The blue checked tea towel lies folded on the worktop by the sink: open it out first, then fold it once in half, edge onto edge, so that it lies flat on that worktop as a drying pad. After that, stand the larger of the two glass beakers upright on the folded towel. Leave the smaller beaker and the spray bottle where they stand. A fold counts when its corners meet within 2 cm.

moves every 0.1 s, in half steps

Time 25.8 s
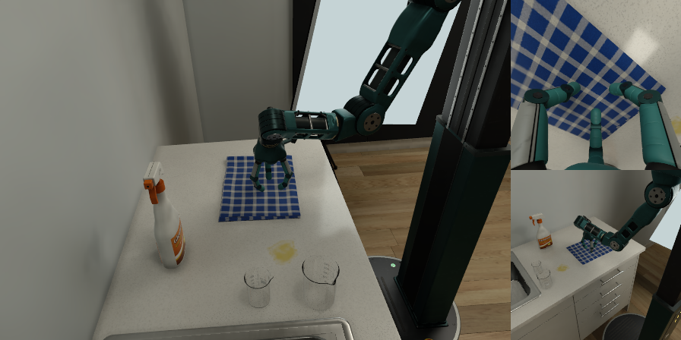C534 R502661473499600500514500401048t500466652i528516652m473516653e565611480

R527502464500484500500t500505500i497498500
R527502464499484498500t500502500i499500500m501499500
R527502464499484498500t500509497i487493495m513493495
R527504464500484500500t500502500i499499500m501500500
R524506470500486500500t500505499i493496498m507496498
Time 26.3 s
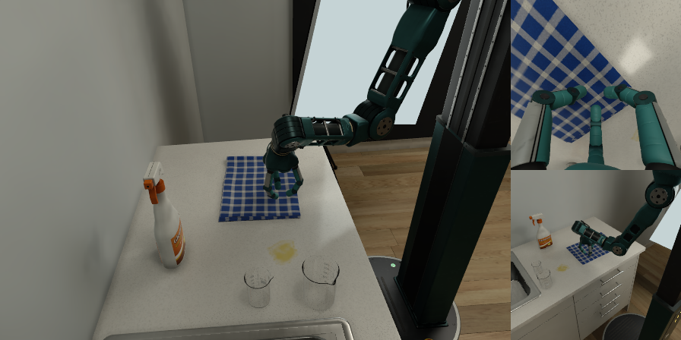C534 R509661464499600500529500404032t500474651i521512651m480512651e571613478

R519508475500490500500t500497501i505503502m495503502
R518512478499494498500t500498501
R516512478499494498500
R510514484i502501501
R502518493500498500500
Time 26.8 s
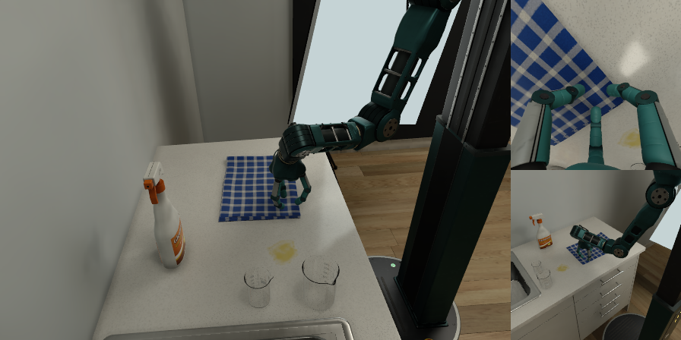C534 R513664459500600500534500406039t500472653i524514652m476514652e574614476

R500518500
R500516500
R502512499
Rm499501500
hold
R500506500
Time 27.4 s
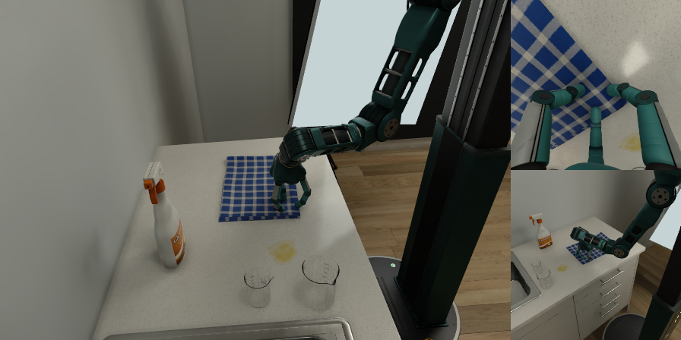C534 R513667458500600500534500406039t500472652i524514653m476514652e575614476

Rt500503500i497499500m501500501
Rt500505500i496497500m503499501
R500508500
Rt500505500i495497500m503498501
Rt500505500i495497500m504498500
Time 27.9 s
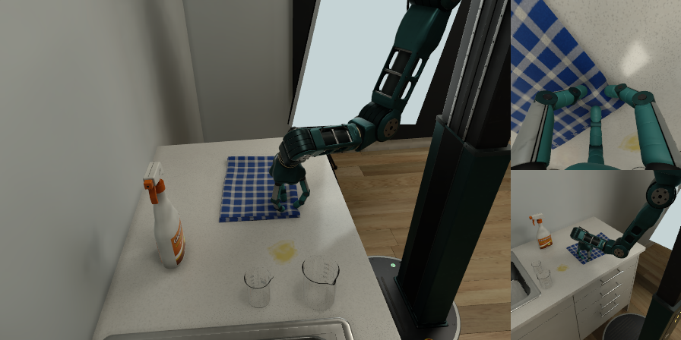C534 R513667458500600500534500406032t500476653i521512653m478513652e575614476

Rt500505500m504498500
Rt500506500i495497500m504498500
Rt500506499i495497499m504498500
Rt500506499i494497499m504498500
Rt500506499i494497499m504498500
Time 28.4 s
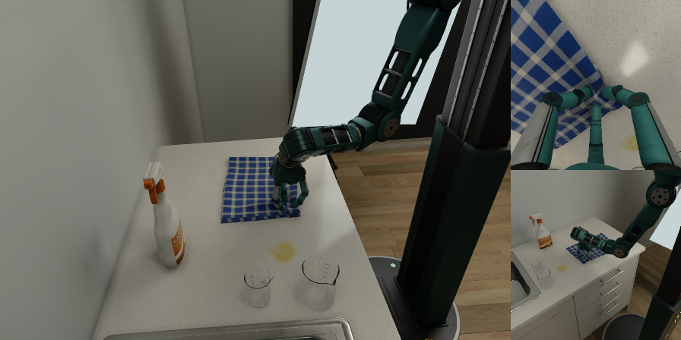C534 R513667458500600500534500406022t500483653i517510653m482511652e575614476

Rt500505500m501500500
Rt500505500i499500500
Rt500505500
Rt500501499i498499499
Rt500510495i486492493m513492494
Rt500519489i475486484m524486485
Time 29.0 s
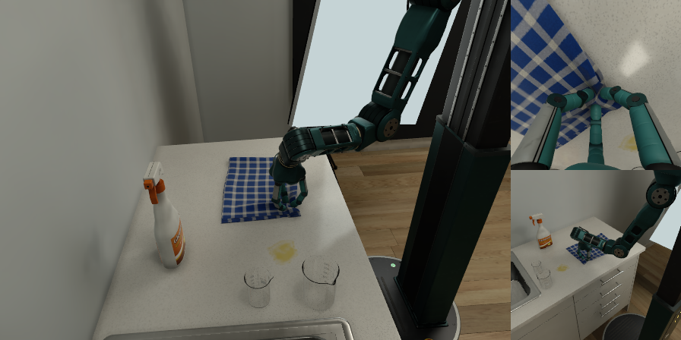C534 R513667458500600500534500406014t500488652i513507652m483510652e575614476

R503506501t500524485i470482477m531482478
R502490506m527484480
R501474510i475486480m523487483
R499468517500496500500
R498466520500494500500
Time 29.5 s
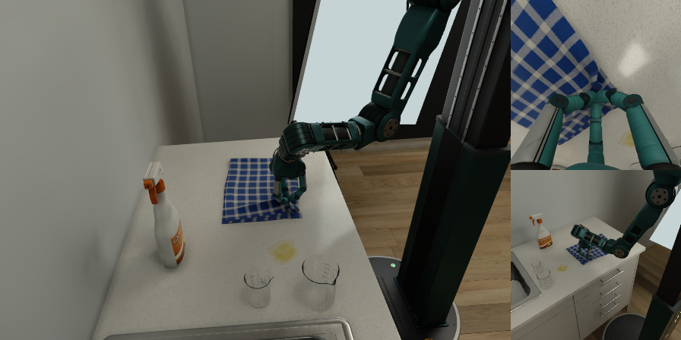C534 R513663460500600500535500406001t500493650i507504649m490506648e575615477

R500466521500490500500
R500468519501488502500
R500480513
hold
hold
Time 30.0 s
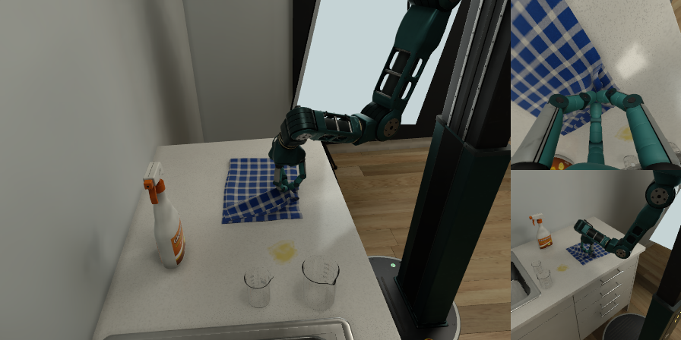C534 R513657464499600500541500409001t500493650i507504649m490506648e576615479

R499500498
hold
hold
R500462521500484500500
R500426542501470502500
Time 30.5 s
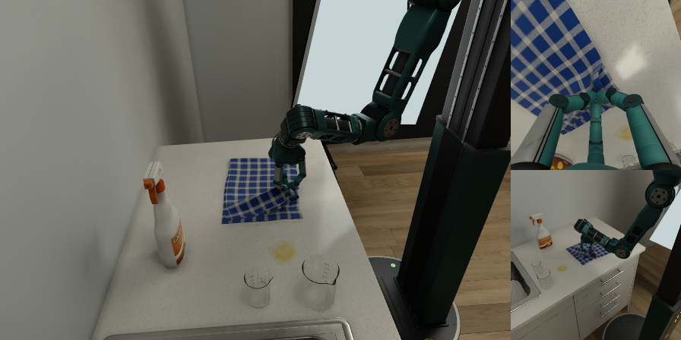C534 R512653465499600500546500411001t500493650i507504649m490506648e576615480

R502412554501466504500
R501414558504468505500
R501418563504470505500
R500424567506474506500
R502430573509480508500
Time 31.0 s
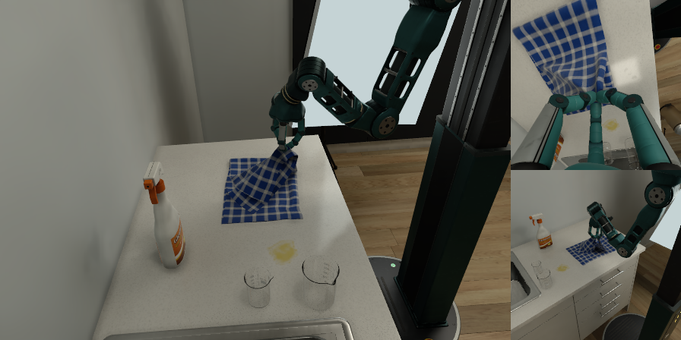C534 R513630482494600502569505428001t500493650i507504649m490506648e576616485

R502434579511484507500
R501440584513492507500
R502450587512500505500
R502462594509508503500
R501470596507512502500
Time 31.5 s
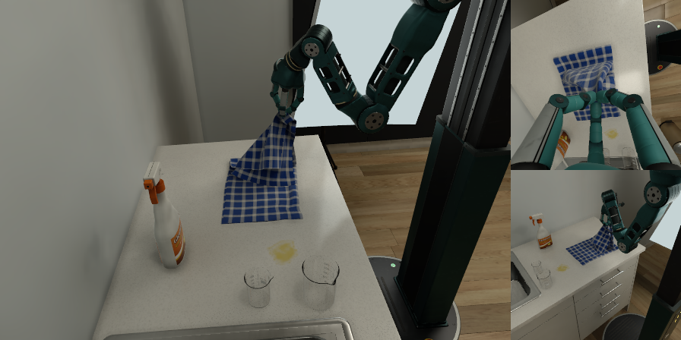C534 R513616505488599510572516432001t500493650i507504649m490506648e571615491

R500478601504516501500
R500490601499520498500
R498502603494524494500
R500512601489526493500
R499518592487528493500
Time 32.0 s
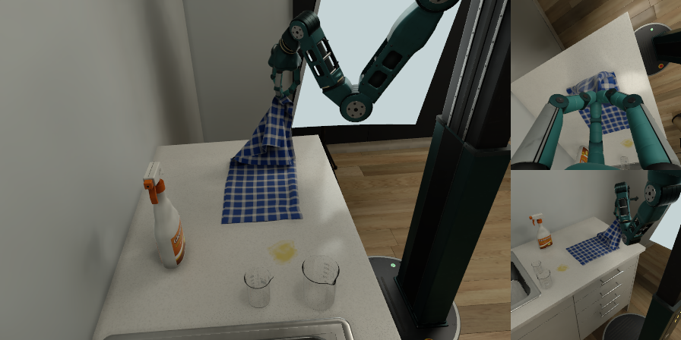C534 R513614533494599509558511419001t500493650i507504649m490506648e565611504

R500522582487530493500
R499526571489532493500
R499530565492530494500
R500540569497520497500
R501552577500508500500
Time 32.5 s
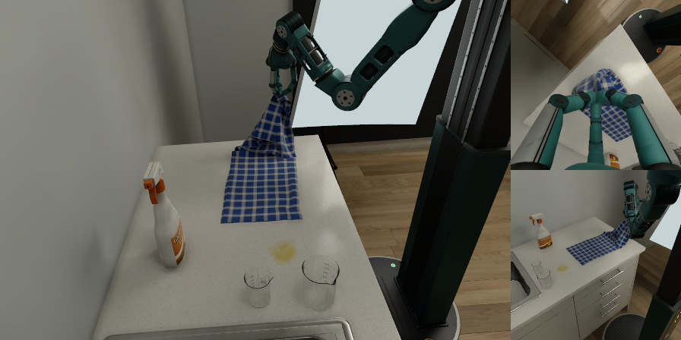C534 R513622553501600500535500406001t500493650i507504649m490506648e563608514

R502562581
R501568577503502501500
R502574573
R500580567503502501500
R500584561
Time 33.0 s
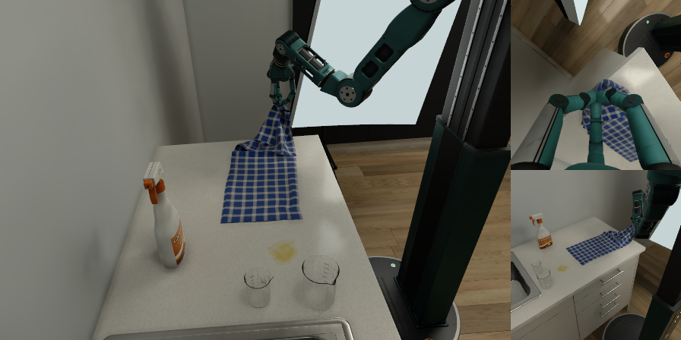C534 R513641574500600500533499405001t500493650i507504649m490506648e567608521

R499584557
R498582549503502501500
R498580542
R501570535
R500554527
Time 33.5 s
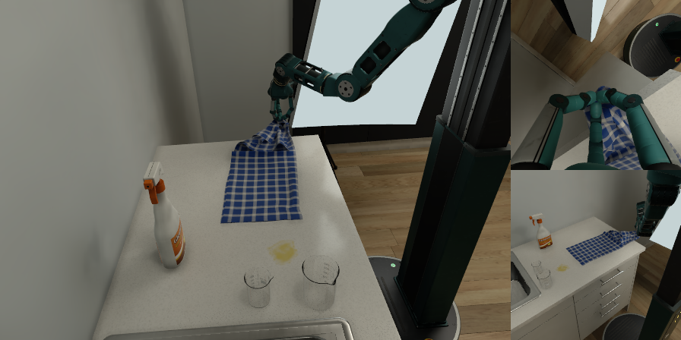C534 R513663587500600500531500405001t500493650i507504649m490506648e567606526

R498530515
hold
R499500498500500500500
hold
hold
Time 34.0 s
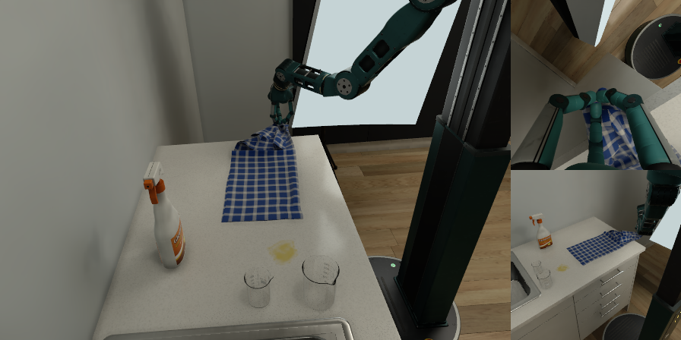C534 R513667589500600500531500405001t500493650i507504649m490506648e567605527

hold
Rt500518488i476486481m522487484
R500498500t500505495i489494491m510494493
R500494500t500478502i515509502m486508503
R500492500t500460503i532519504m468518504
R500492500t500459503i537521504m464521504
R499484498t500474501i528516502m475515502
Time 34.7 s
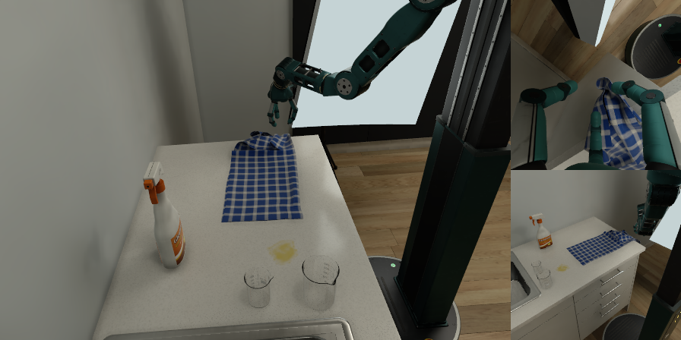C534 R513665589500600500531500405071t500454653i536521653m462522653e567605527

R498450488i513508500m489506500
R496424472t500497500
R489442438500496500500
R482478407500494500500
R479502393499494498500
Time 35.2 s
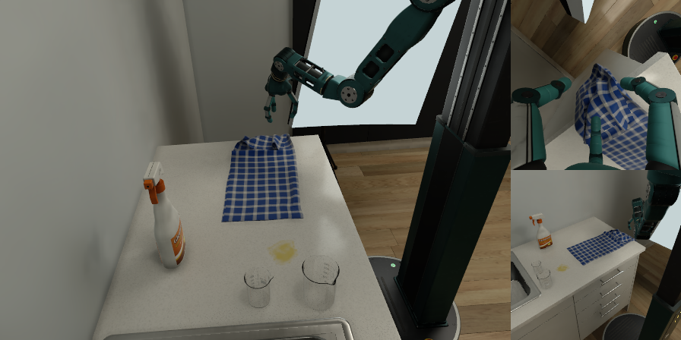C534 R510653574500600501534501406085t500449653i544525653m456525652e568609520

R479508391499494498500
R481510391
R481512391498496501500
R479510391498494501500
R479508391498492501500
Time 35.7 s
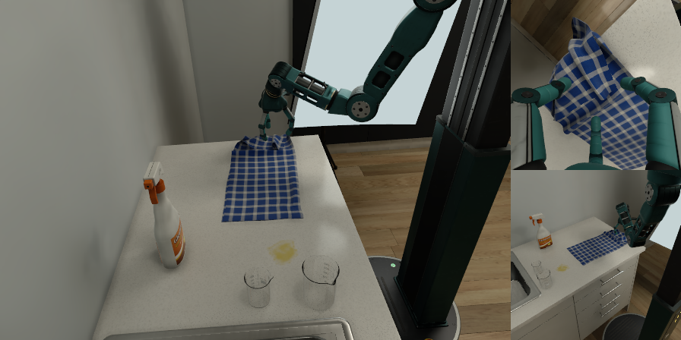C534 R505656544500600501539501408085t500449653i544525653m456525652e571614506

R479508393500494500500
R479510393499494498500
R479510391497494499500
R479510391498494501500
R479510393498494501500
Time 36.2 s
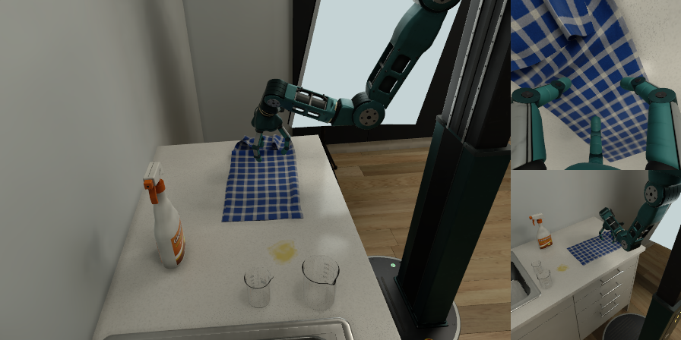C534 R499659514500600501544501410085t500449653i544525653m456525652e572615496

R481508393498494501500
R480508395500494500500
R482510401
R482518415498496501500
R488528435498496501500
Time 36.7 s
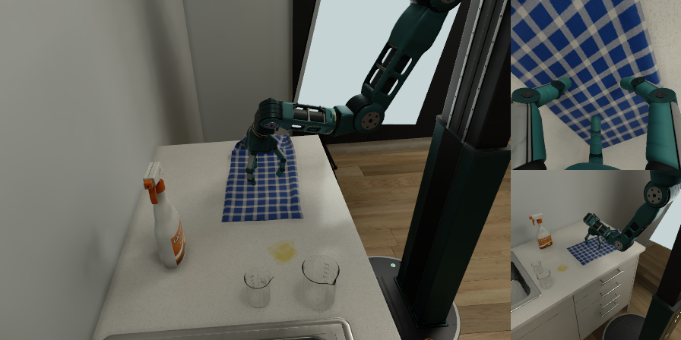C534 R494662488500600501548501412085t500449653i544525653m456525652e567613487

R493536464
R498536488
R500522500
R501508502
hold
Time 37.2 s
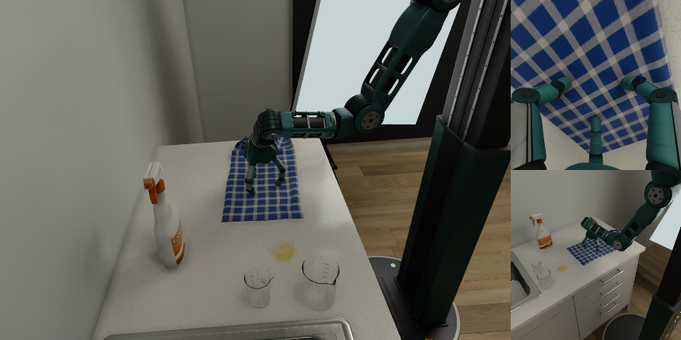C534 R494667485500600500549500413085t500449653i544526652m456525652e566612485

Ri499500500
R500506506
R499506538500498500500
R497506572
R498506587502496499500
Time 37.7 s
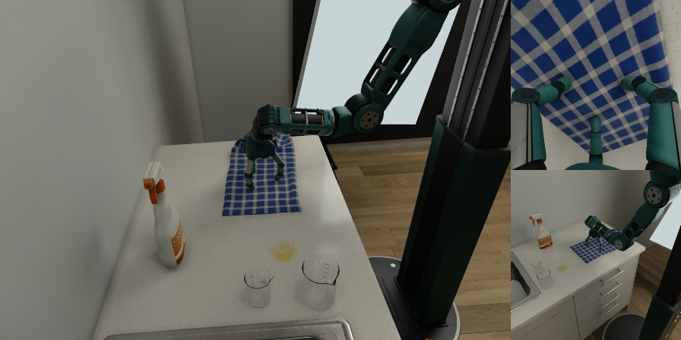C534 R493667494500600500550500413086t500449653i544525652m455526652e567613488

R499506590502496499500
R498506589m502499501
R498506582502498499500
R500506552
R500506521502498499500
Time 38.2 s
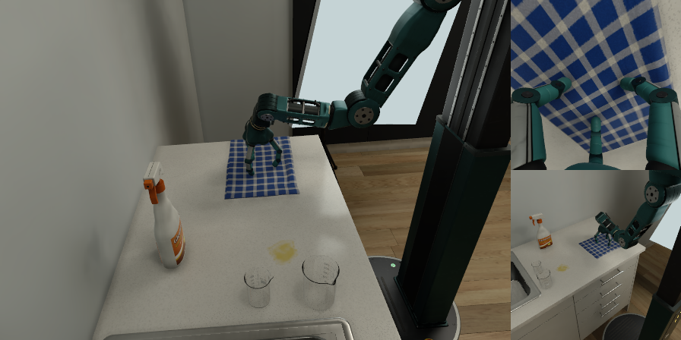C534 R492667512500600499552499414086t500449652i544525652m455526653e567613495

R502506506i500500501m503498500
hold
hold
hold
hold
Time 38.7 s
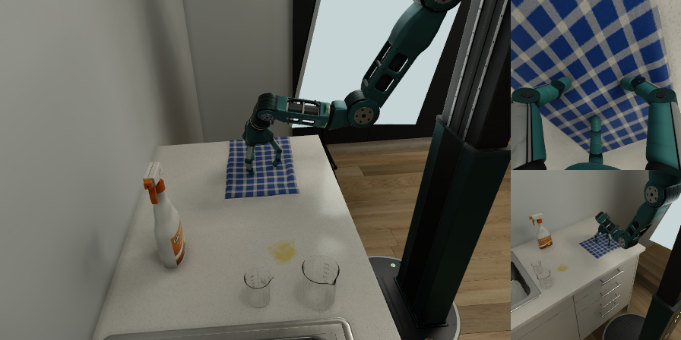C534 R492667512500600500552500414085t500449652i544525653m456525652e567613495

hold
hold
hold
hold
hold
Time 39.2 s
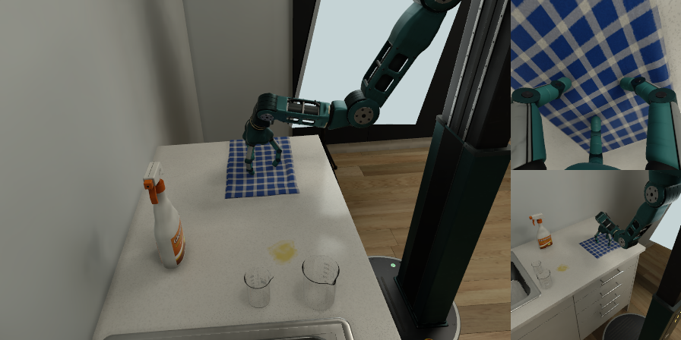C534 R492667512500600500552500414085t500449652i544525653m456525652e567613495

hold
hold
hold
hold
hold
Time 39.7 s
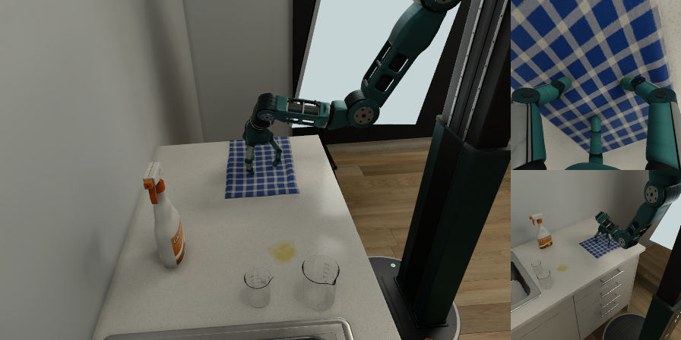C534 R492667512500600500552500414085t500449652i544525653m456525652e567613495

hold
R502506466
R503506430i501500500
R506506410
R504506406
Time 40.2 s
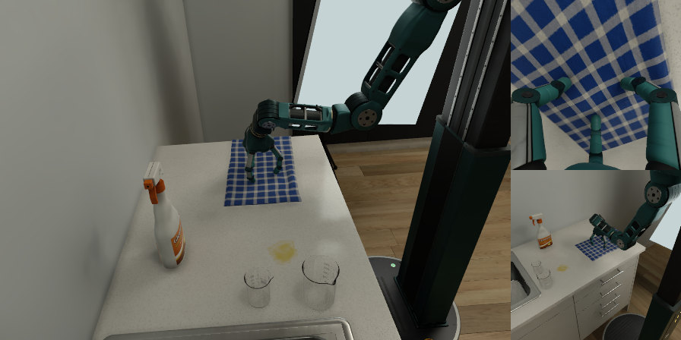C534 R493667498500600500552500415082t500449652i544526652m460523652e567613491

R503506407m497502501
R503506409m496502501
R504506411m495503501
R504506411
R503506409m494503501
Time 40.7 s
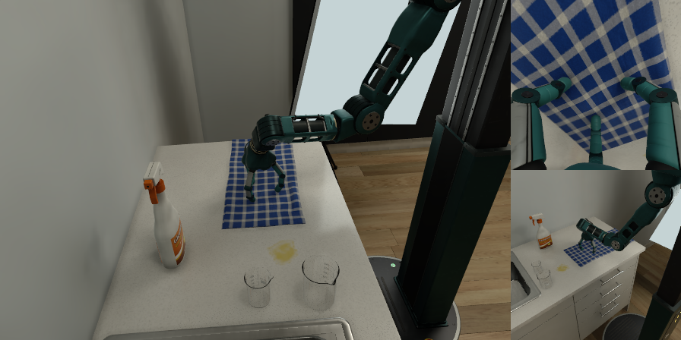C534 R493667474500600500552500414083t500449652i544526652m459524652e565611481

R503506409
R504506406m494503501
R505506408m495503500
R504506411m495503500
R504506411
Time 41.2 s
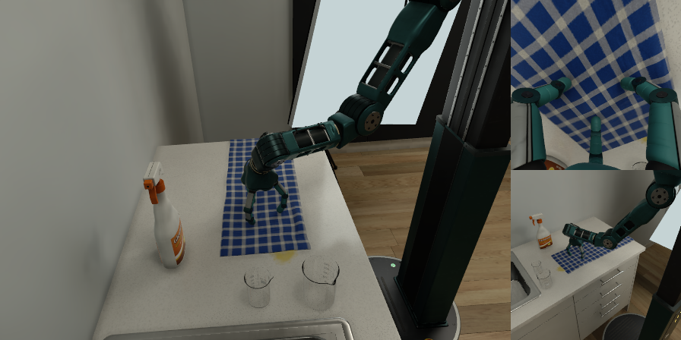C534 R494667450500600500552500414085t500449652i544526652m456526652e560605470

R503506409500498500500
R503506415i500500501
R502506447
R502506480i500500501
hold
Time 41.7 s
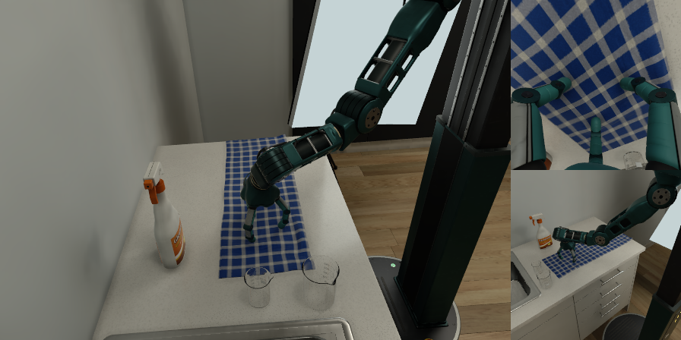C534 R494667436500600500553500415086t500449652i543525653m454526652e556598459

hold
R496466514t500503500i498499500m501499500
R492432534501500497500t500508500i493496500m507496500
R482436564t500512500i490494500m510494500
R477460593501498497500t500512500i489494500m510494500
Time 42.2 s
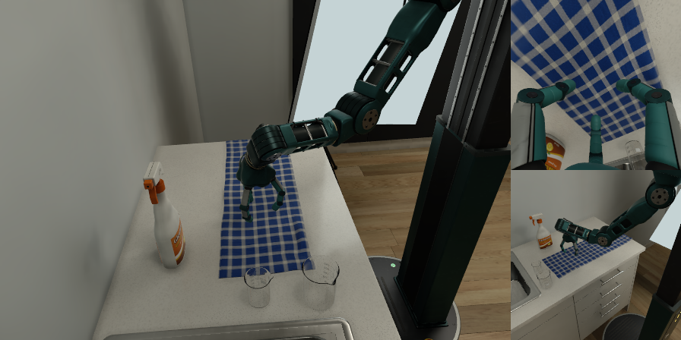C534 R492656446501600500553500415070t500458653i537521653m460523653e557601464

R476474606501498496500t500512500i489494500m510494500
R474478604t500505500i495497500m511494500
R474480604501500496500t500505500i495497500m509495500
R473478603501498496500t500503500m505497500
R473478601501498496500t500504499i496497499m503498499
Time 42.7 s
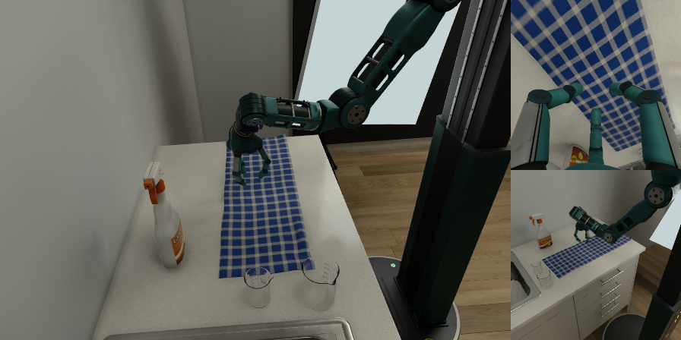C534 R485650475505600500554497416047t500468653i528516653m472516653e554604477

R475478602t500509497i488493496m510494496
R475478602501500497500t500501500i499500500m501500500
R473478603501498497500
R473480603501498496500
R475480602
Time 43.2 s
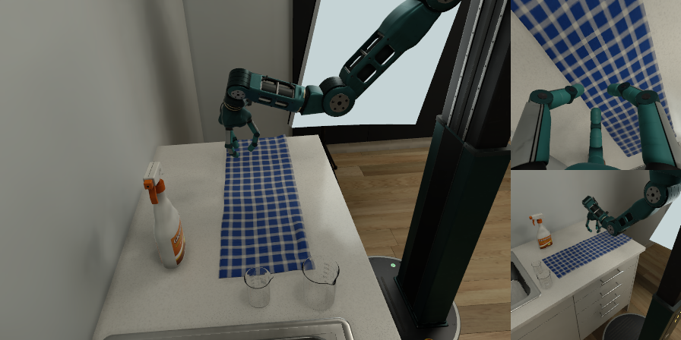C534 R478644503509600500555495416043t500470652i526515652m474515652e547601490

R475478602501500497500t500499500
R475478602501498497500
R473478603501498496500
R473480603
R474480598501500497500
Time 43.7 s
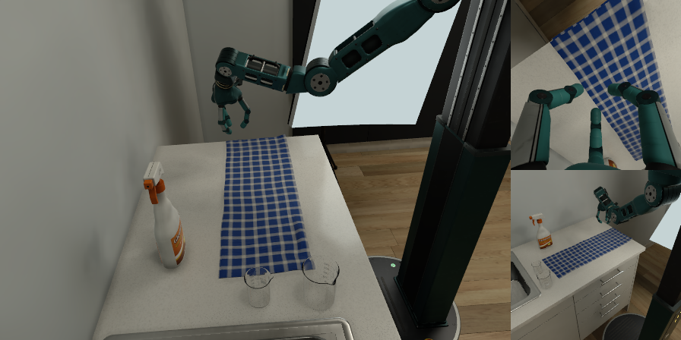C534 R471639528512599501555494417044t500469652i526515653m474515652e539591503

R477480593501498497500
R481482579
R484486564502500499500
R490490536
R497496511500500500500
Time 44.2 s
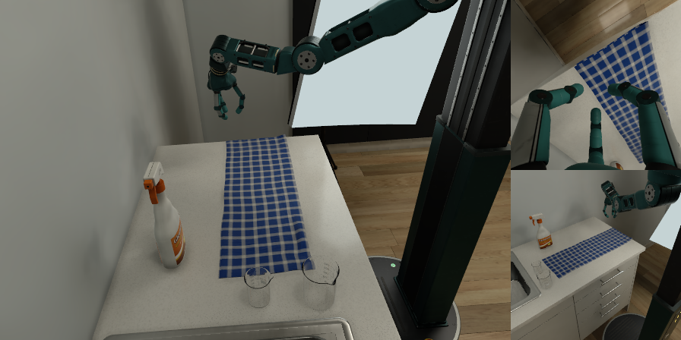C534 R467635548514599501556493417044t500469652i526515653m474515652e532579514

R500500500
hold
hold
hold
hold
R499502498
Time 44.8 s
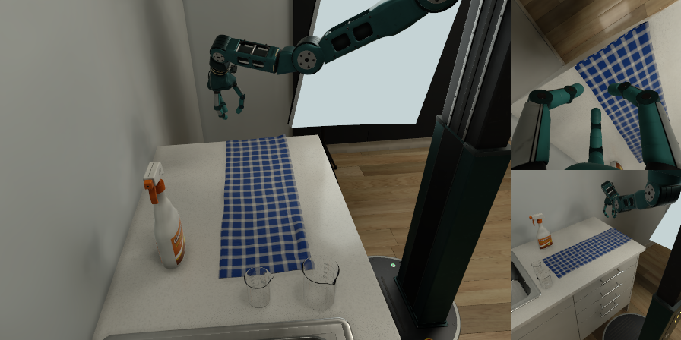C534 R467635547514599501556493417044t500469652i526515653m474515652e532579514

hold
hold
hold
R500504500
R500514500e500514500
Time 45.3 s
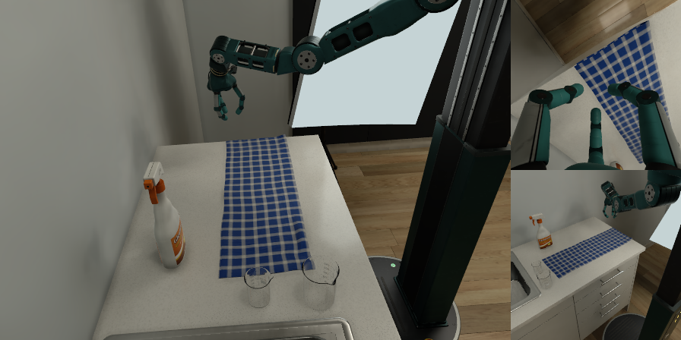C534 R466636547514599501556493417044t500469652i526515653m474515652e532579514

R500530500e500532500
R500544500e500542500
R500552500e500542500
R500546500e500540500
R500542500e500540500
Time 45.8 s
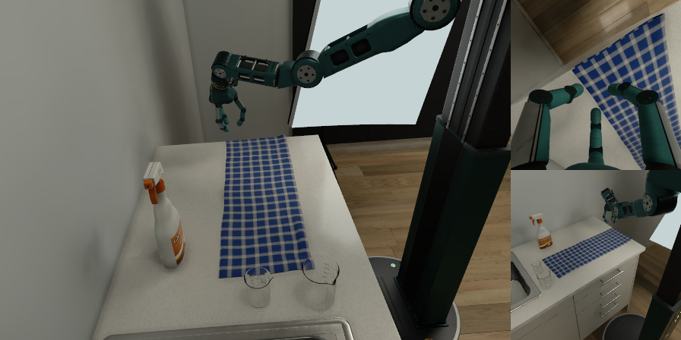C534 R466648547514599501556493417044t500469652i526515653m474515652e532589514

R500538500e500540500
R500538500e500540500
R500540500e500540500
R500540500e500540500
R500534500e500540500
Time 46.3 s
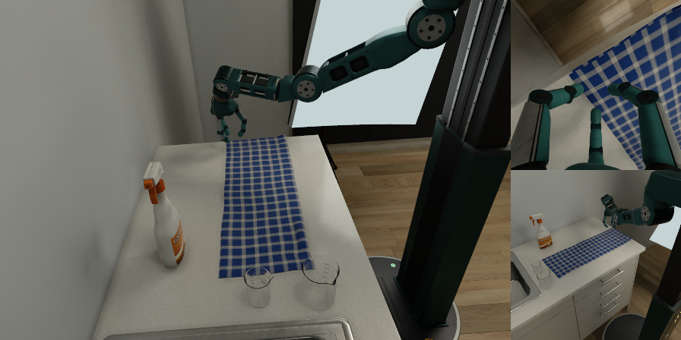C534 R466659547514599501556493417044t500469652i526515653m474515652e532600514

R500522500e500536500
Re500520500
hold
hold
hold
hold
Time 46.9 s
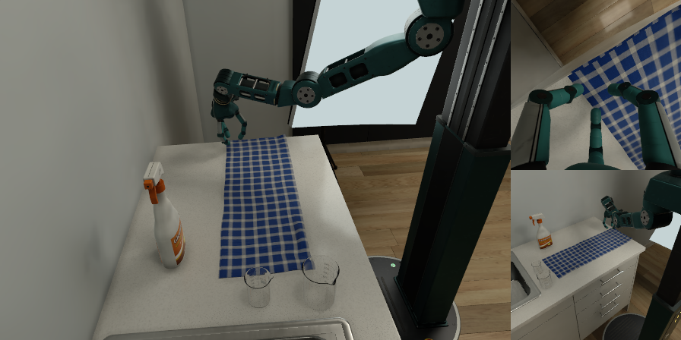C534 R466661547514599501556493417044t500469652i526515653m474515652e532604514

R502518506
R504532511
R503532510
R501526504
R501514502
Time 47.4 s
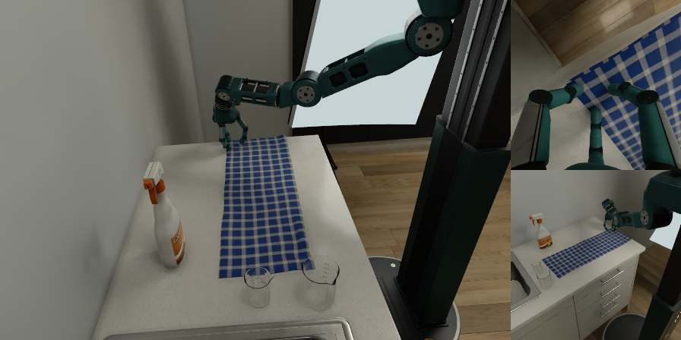C534 R467667549514599501556493417044t500470652i526515653m474515652e532604515

hold
hold
R500508500t500502501i497498500m501499501
Rt500504501i495497500m503498501
R502510499
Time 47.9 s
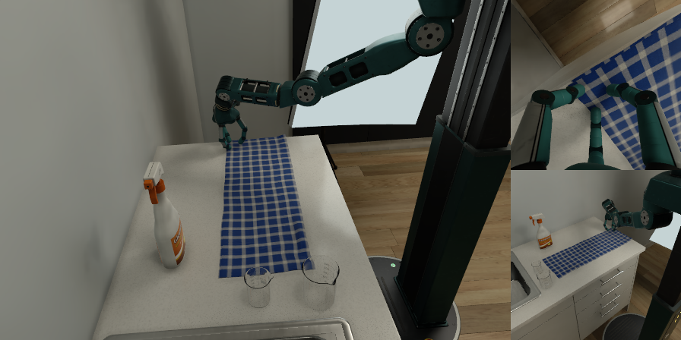C534 R467667549513599501556494417038t500473653i523513653m476514652e532604515

Rt500505500i495497500m504498500
Rt500506500i495497500m504498500
Ri495497500m504498500
Rt500505500i495497500m504498500
Rt500505500i495497500m503498501
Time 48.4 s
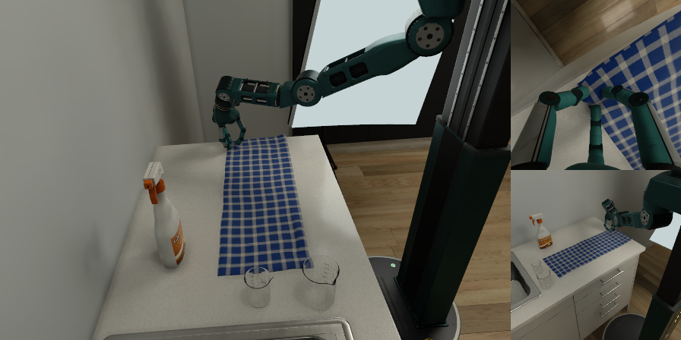C534 R466667549513599501556494417024t500480652i516509653m481511652e532604515

Rt500505500i495497500m503498501
Rt500505500i495497500m503498501
Rt500505500i495497499m504498500
Rt500505500i495497499m504498500
Rt500505500i494497499m504498500
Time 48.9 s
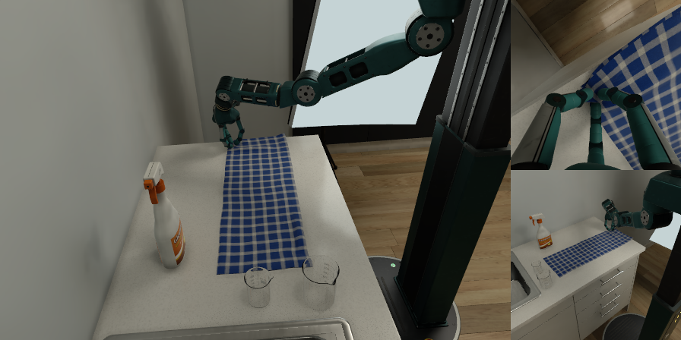C534 R466667549513599501556494417011t500487653i510506653m485509652e532604515

Rt500506500m504498500
Rt500505500i495497500m504498500
Rt500506500i496497500m504498500
Rt500506499i495497500m504498500
R504508499t500502499i494497499m501500500
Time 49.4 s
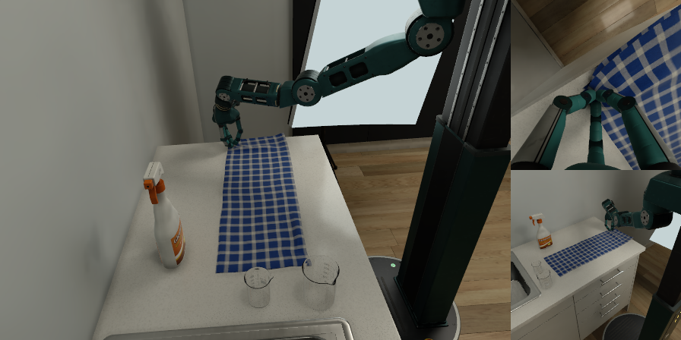C534 R466667549513599501556494417002t500493654i506503654m487507653e532604515

R506496500t500507496i492495495m507496496
R511482501t500517491i480489486m520489488
R513472500t500525484i471483474m530483478
R516468499t500527482i468482471m532482475
R519468500
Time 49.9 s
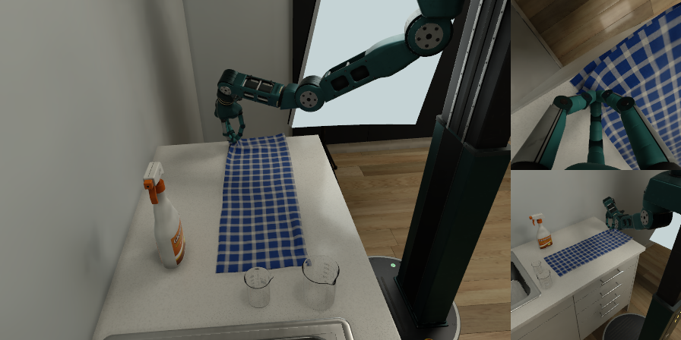C534 R470661549514599501556493417000t500494653i505503653m489506652e534608515

R515470502
R509484501
hold
R500500500
hold
hold
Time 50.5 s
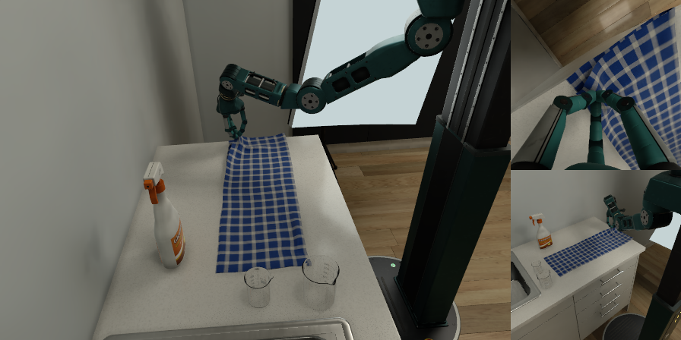C534 R471658549514599501556493417000t500494653i505503653m489506652e535610515

hold
R521462502501506502500
R541424504501512502500
R556412504501514502500
R561416502501512502500
